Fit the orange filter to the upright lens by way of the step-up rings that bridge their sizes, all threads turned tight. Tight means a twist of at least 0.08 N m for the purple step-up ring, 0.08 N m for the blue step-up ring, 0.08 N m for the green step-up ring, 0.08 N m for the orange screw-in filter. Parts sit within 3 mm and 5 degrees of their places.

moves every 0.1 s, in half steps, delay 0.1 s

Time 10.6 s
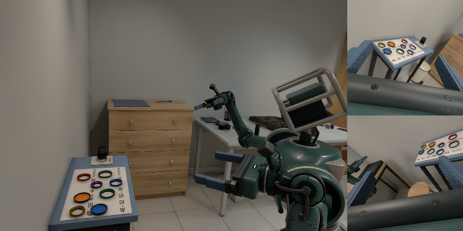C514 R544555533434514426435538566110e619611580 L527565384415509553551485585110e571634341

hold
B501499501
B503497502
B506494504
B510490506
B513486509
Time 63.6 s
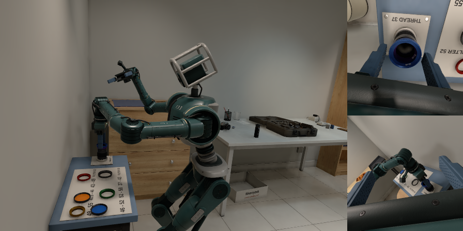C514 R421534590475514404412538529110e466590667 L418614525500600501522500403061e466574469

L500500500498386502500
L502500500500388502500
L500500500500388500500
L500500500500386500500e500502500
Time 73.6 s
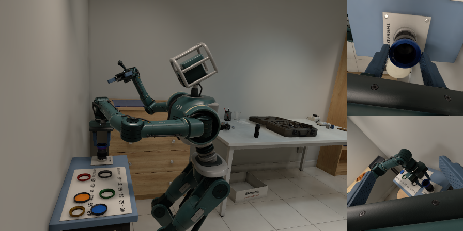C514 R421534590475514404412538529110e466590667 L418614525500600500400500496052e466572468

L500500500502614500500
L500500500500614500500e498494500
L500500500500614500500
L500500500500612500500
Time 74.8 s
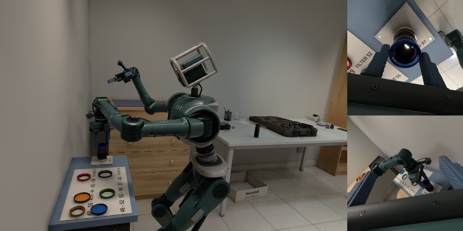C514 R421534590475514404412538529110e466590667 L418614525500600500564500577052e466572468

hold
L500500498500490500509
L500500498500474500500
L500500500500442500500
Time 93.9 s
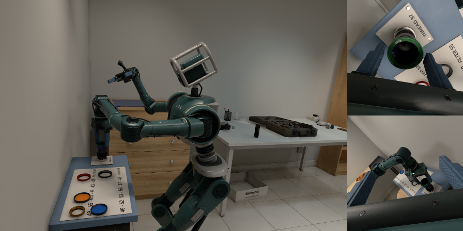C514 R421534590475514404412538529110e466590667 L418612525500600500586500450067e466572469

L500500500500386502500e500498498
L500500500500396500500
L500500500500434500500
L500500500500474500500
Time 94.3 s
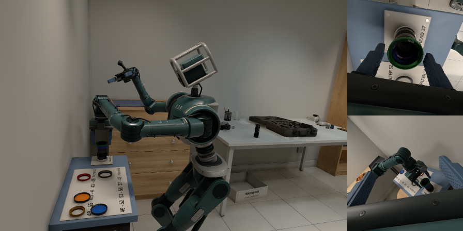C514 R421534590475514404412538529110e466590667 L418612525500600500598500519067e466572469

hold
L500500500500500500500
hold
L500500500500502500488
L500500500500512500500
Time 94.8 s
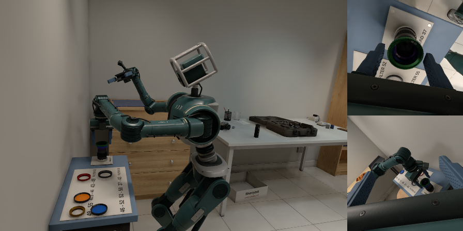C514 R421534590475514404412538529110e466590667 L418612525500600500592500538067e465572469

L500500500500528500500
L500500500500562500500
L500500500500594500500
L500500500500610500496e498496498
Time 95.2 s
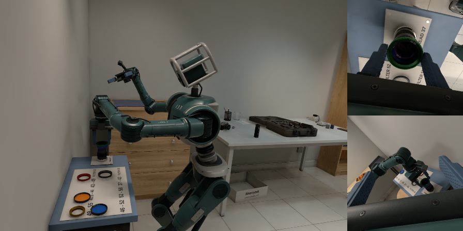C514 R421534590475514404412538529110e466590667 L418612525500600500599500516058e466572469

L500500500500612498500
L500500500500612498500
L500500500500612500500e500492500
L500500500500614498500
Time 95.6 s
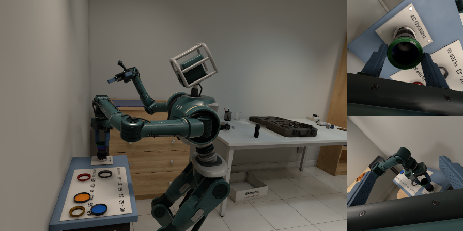C514 R421534590475514404412538529110e466590667 L418612525500600500580500440058e466572469

L500500500500614498500
L500500500500612498500
L500500500500612500500
L500500500500614500500e500494500
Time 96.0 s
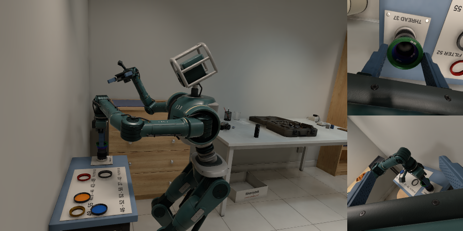C514 R421534590475514404412538529110e466590667 L418612525500600500511500401058e466571469

L500500500500614500500
L500500500500612498500
L500500500500612498500
L500500500500614500500
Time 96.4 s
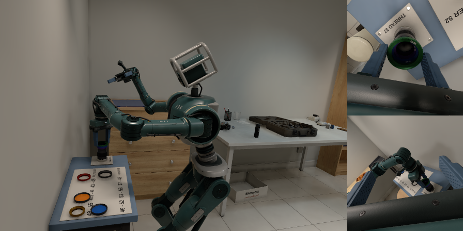C514 R421534590475514404412538529110e466590667 L418612525500600500443500418058e466571469

L500500500500614500500e500494500
L500500500500614498500
L500500500500614498500
L500500500502614498500
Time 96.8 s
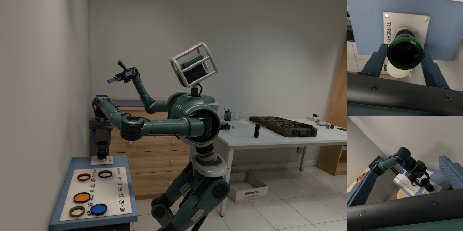C514 R421534590475514404412538529110e467590667 L418612525500600499401500486058e466571469

L500500500502612498500
L500500500500612498500e502492498
L500500500500614500500
L500500500500614500500
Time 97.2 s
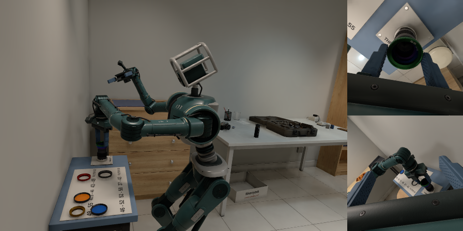C514 R421534590475514404412538529110e467590667 L418612525500600500429500570058e466571468

L500500500500612500500
L500500500500612500500
L500500500500614500500
L500500500500614500500e498494504
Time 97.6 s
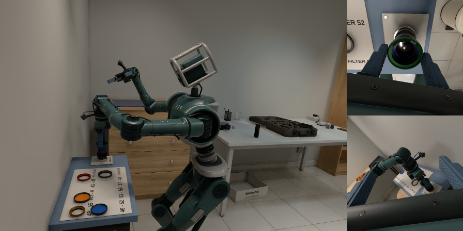C514 R421534590475514404412538529110e466590667 L418612525500600500503500600058e466571468

L500500500500604500500
L500500500500568500500
hold
hold
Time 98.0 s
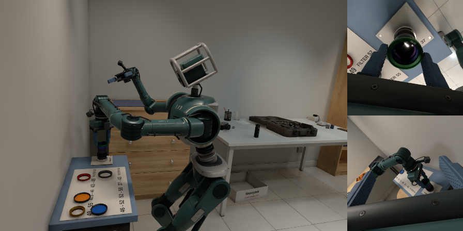C514 R421534590475514404412538529110e466590667 L418612525499600500566500575058e466570468

hold
L500500500500490500510
L500500500500476500509
L500500500498440500500
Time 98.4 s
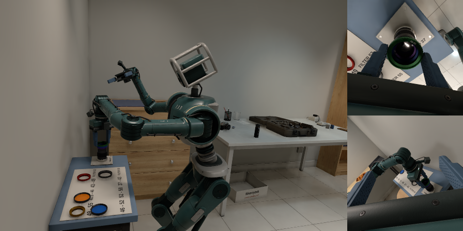C514 R421534590475514404412538529110e466590667 L418612525500600500566500575058e466570468

L500500500498406500500e500496502
L500500500500390500500
L500500500500388500500
L500498500498388500500
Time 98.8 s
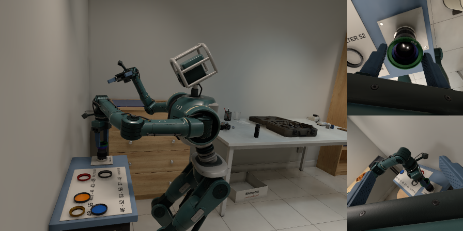C514 R421534590475514404412538529110e466590667 L418612525500600500513500599065e466570468

L500500500498386502500e500496500
L500500500500388502500
L500500500500386500500
L500502500500386500500
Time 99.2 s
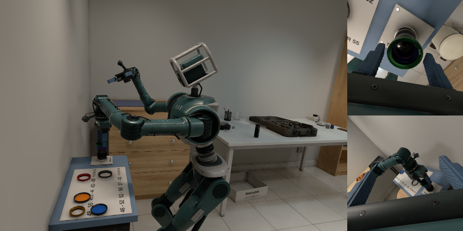C514 R421534590475514404412538529110e466590667 L418611525499600500437500578067e466570468

L500500500498386500500e500498502
L500498500500388500500
L500498500500386500500
L500502500500386500500
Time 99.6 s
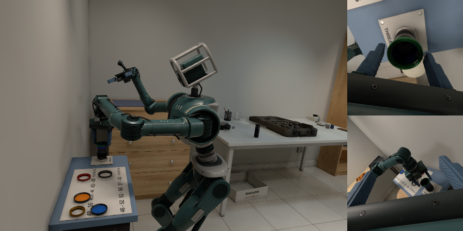C514 R421534590475514404412538529110e466590667 L418612525500600500401500517067e466571469

L500502500498388500500e502496498
L500500500498388502500
L500498500500386502500
L500500500500386500500
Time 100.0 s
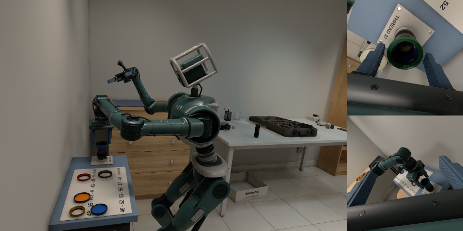C514 R421534590475514404412538529110e466590667 L418612525500600499427499432067e466571469

L500500500500388500500
L500500500500386500500e500498500
L500500500500386500500
L498500498500386502500
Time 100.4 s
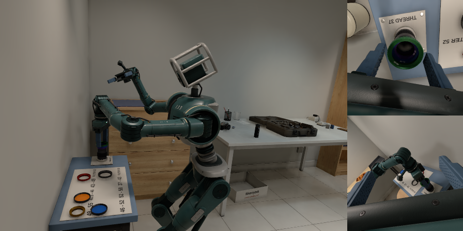C514 R421534590475514404412538529110e466590667 L418612525500600500500500400067e466571469

L500500500500388502500
L500500500500386500500e498500500
L500500500500386500500
L500500500500386500500
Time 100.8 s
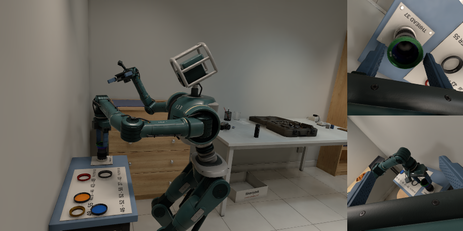C514 R421534590475514404412538529110e466590667 L418612525500600500574500432067e466572469

L502500500500388500500e498500500
L500500500500386500500
L500500500500394500500
L500500500500432500500
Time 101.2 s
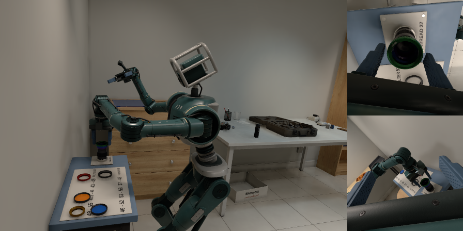C514 R421534590475514404412538529110e466590667 L418612525500600500600500508067e466572469

L500500500498474500500
hold
L500500502500500500500
hold
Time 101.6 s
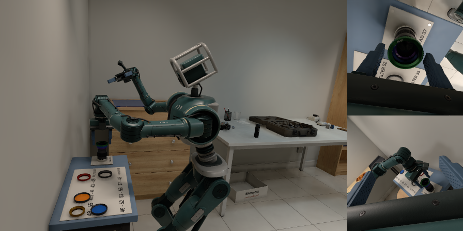C514 R421534590475514404412538529110e466590667 L418611525500600500593500538067e465572469

L500500500500502500488
L500500500500512500500
L500500500500528500500
L500500500500562500500
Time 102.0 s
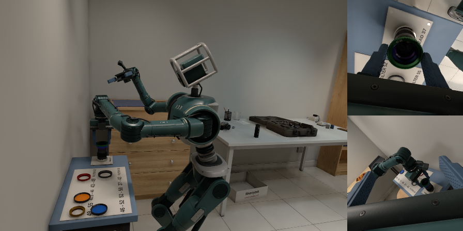C514 R421534590475514404412538529110e466590667 L418611525500600500595500532058e465572469

L500500500502594500500e501494496
L500500500502608500500
L500500500500612500500
L500500500500614500500
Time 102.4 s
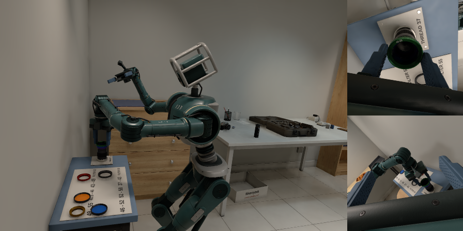C514 R421534590475514404412538529110e466590667 L418612525500600500594500467058e466572469

L500500500500612498500
L500500500500612498500e502490500
L500500500500614500500
L500500500500612500500
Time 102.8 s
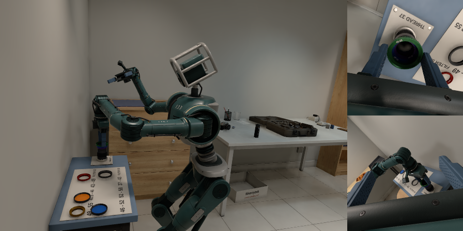C514 R421534590475514404412538529110e466590667 L418612525500600500539500408058e466571469

L500500500500612500500
L500500500500614498500
L500500500500612498500
L500500500500612500500e500492500
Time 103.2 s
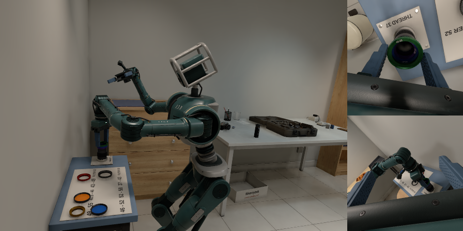C514 R421534590475514404412538529110e466590667 L418612525500600500460500408058e466571469

L500500500500614500500
L500500500500614498500
L500500500500612498500
L500500500502614498500
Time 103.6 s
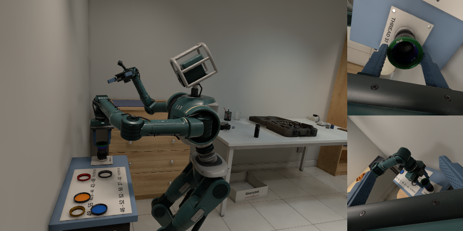C514 R421534590475514404412538529110e466590667 L418612525500600499406500466058e466571469

L500500500502614498500e502496496
L500500500500614500500
L500500500500612500500
L500500500500614498500
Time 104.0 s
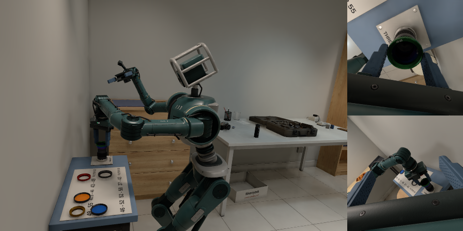C514 R421534590475514404412538529110e466590667 L418612525499600500411499546058e466570468

L500500500500614498500
L500500500500612500500e500494500
L500500500500614500500
L500500500500612500500
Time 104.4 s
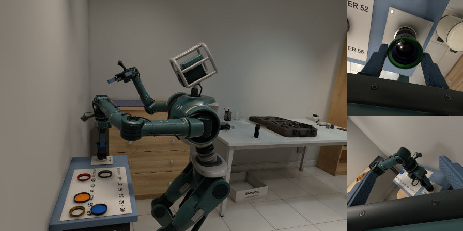C514 R421534590475514404412538529110e466590667 L418612525500600500464500593058e466571468

L500500500500612500500
L500500500500612500500
L500500500500606498500e502494498
L500500500500568498500
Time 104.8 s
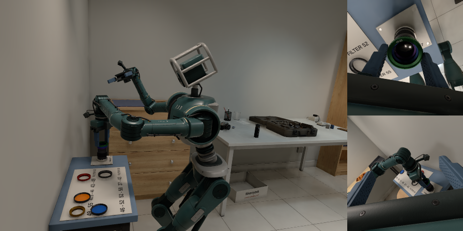C514 R421534590475514404412538529110e466590667 L418612525500600500551500586058e466571468

L500500500500526500500
hold
hold
L500500500500490500509
